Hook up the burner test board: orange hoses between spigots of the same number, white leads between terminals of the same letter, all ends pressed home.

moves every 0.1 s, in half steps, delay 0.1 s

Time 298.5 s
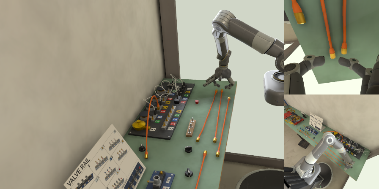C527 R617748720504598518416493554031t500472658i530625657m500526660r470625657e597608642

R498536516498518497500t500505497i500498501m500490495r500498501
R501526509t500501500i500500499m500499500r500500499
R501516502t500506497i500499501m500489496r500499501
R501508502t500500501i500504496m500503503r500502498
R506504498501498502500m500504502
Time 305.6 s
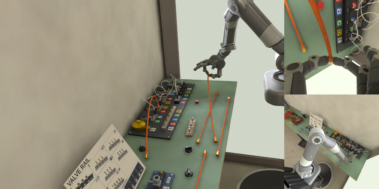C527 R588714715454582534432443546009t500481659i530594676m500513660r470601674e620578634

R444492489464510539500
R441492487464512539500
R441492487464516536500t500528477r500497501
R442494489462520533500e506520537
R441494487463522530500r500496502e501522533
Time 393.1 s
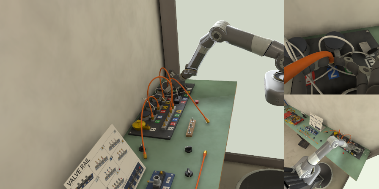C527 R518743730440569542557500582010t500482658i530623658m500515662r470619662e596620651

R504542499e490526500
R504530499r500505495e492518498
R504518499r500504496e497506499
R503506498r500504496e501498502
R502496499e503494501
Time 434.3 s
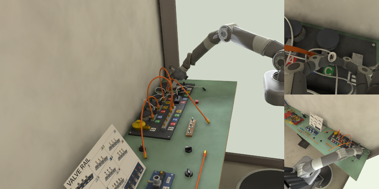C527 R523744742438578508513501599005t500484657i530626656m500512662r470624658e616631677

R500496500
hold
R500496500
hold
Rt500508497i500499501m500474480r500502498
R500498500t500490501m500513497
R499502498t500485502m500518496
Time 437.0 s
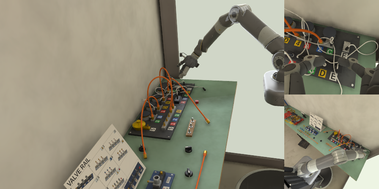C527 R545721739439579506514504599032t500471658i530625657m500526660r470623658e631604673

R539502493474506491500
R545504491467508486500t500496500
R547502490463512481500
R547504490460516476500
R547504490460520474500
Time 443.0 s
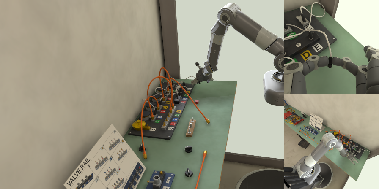C527 R575733731477564573589484542006t500481657i530596676m500510660r470603674e608597647

R466472489528474527500
R466474492517464529500
R465482495510456529500
R467488498508454526500
R469496504507452524500e541536569
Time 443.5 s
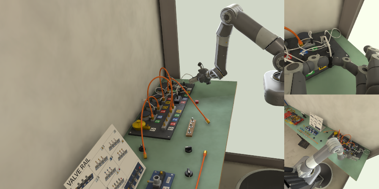C527 R564726728440541568574496568006t500481657i530596676m500510660r470603674e616601661

R470502509506450523500e539548568
R472508512507450522500
R473512513511454519500
R474518515511458517500
R471522515509466513500
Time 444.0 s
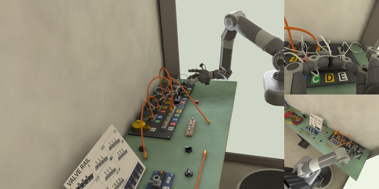C527 R554727730410522537538500592006t500481657i530596676m500510660r470603674e625617678

R468530517506480508500
R467536515
R477534508e482538502
R489526505
R499514503
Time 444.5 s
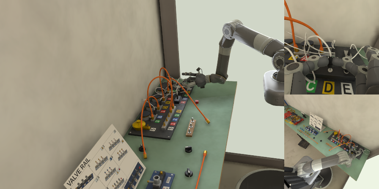C527 R547735733406518529530500596006t500481657i530596676m500510660r470603674e623629681

R501504502
hold
hold
Rt500509496i500508496m500486492r500504498
Ri500509495
Ri500508495
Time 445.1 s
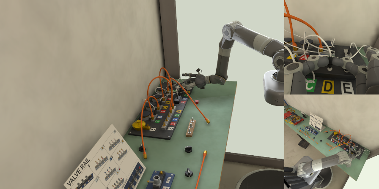C527 R547736733406518530530499595006t500481657i530599675m500510660r470604673e623630681

Ri500507496r500503498
Ri500506496r500503498
Rr500503498
Rr500503498
hold
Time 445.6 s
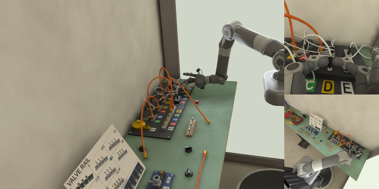C527 R547736733406518530530499595006t500481658i530609669m500510660r470609670e623630681

hold
R494506502501500502500
R489512502
R489512502
R492506503
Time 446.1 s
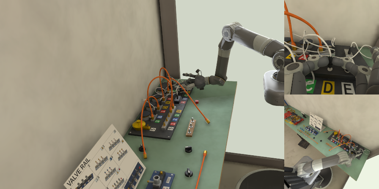C527 R546737733406517530530499595006t500481658i530609668m500510660r470610669e623632682

R496506501
R497506499
R500508500
R500508500
R500510500
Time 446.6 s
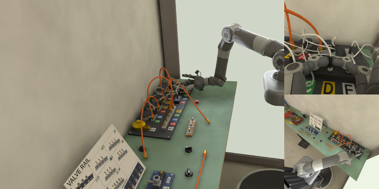C527 R545739733406517530530499595005t500481658i530609668m500510660r470610669e622634682

R498512501
hold
R500508500500500500500r500503498
hold
Rr500503498
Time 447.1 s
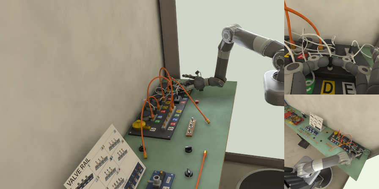C527 R545740733406517530530498595005t500481658i530609668m500510660r470612668e622635682

Rt500504499i500515489m500496498r500512490
R498506501496506493500t500510495i500510493m500486492r500509493
R498504501493510490500t500516491i500501500m500477485r500503497
R497502499496508493500t500518489i500492506m500474481r500495504
R500504500498504497500r500492506
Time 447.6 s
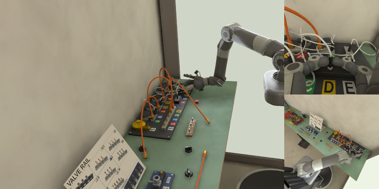C527 R545740733408522534534500594005t500483657i530615665m500510660r470618663e621631680

R498510501t500517490i500492505r500492506
R498518501i500492505r500493505
R500524500i500492505m500474482r500494504
R498526501i500492505r500495503
R500532500i500492504
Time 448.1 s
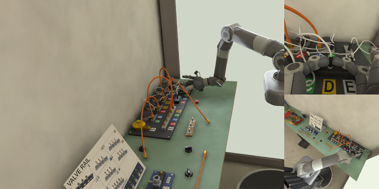C527 R545741734409522534535499594004t500483657i530603672m500510659r470607671e620633680

R500538500r500496502e494528502
R498538501t500517490i500496502r500496502e490530500
R498542501i500496502m500474482r500496502e495532503
R498544501r500496502
Rr500496502
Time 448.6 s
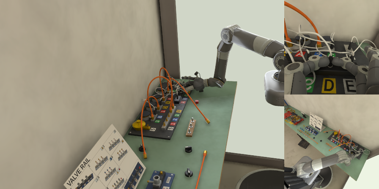C527 R545742734408522534534499594004t500483657i530596676m500510659r470601674e620635680

hold
Rr500497501
R499540498
R499530498r500497501
R500516500r500497501
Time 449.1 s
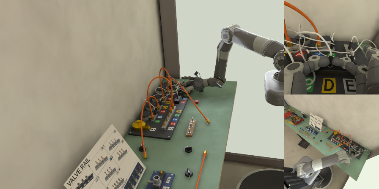C527 R545742734409523534535499594004t500483657i530595676m500510659r470597675e620634680

R500506500
R500496500
hold
R498496501
hold
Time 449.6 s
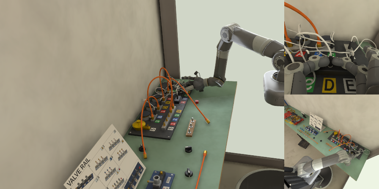C527 R545742733409523534535500594004t500483657i530595676m500510660r470596675e620633680

hold
R500498500t500516491i500502499m500476484r500501500
R500502500t500508496i500514492m500488492r500510495
Rt500499499i500522487m500503498r500522487
R502502499t500496500m500509500r500523485
R506502498t500495500i500516489m500509500r500517488
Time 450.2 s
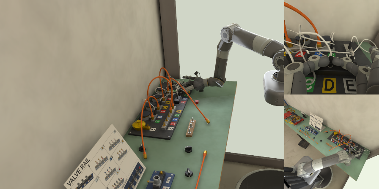C527 R545742733409523534535500594007t500482657i530614666m500512659r470615665e620633680

R509500496t500495501i500511491m500510502r500510492
R515496494t500496501m500509502
R523494492t500499501
R533488488m500499500e511482502
R540480485t500501500e513476501
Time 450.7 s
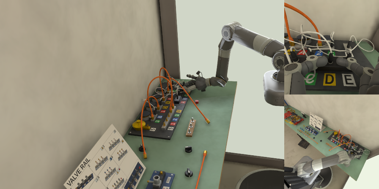C527 R551740731409523534535500594021t500478658i530624657m500523660r470625657e623630681

R544470483m500497500
R545462484m500498500
R539460486
R530464487
R516478492
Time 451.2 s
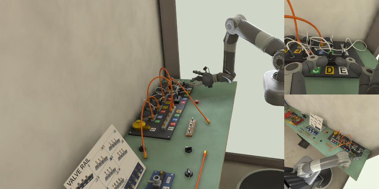C527 R562731727409523534535500594017t500478658i530625657m500519660r470625657e628619680

hold
hold
hold
R510492493t500496500m500505500
R520482484t500487501m500513500
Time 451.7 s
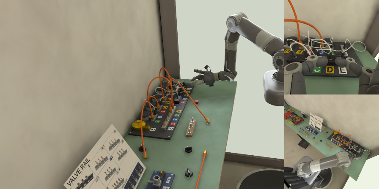C527 R563729726409523534535500594018t500478658i530625657m500520660r470625657e630617680

R529468471t500487501e509466489
R532460454499500498500m500509500
R526454432497502492500t500495500
R517450414492504484500t500498499
R503452408488508475500e479392401
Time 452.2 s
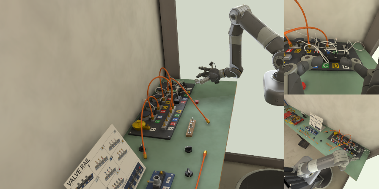C527 R571718711411530535537501593043t500466658i530625657m500532660r470625657e631600671

R494460412486510468500e475388377
R492468416485510464500
R493476422486512461500
R494480427486512461500
R490486427484510462500
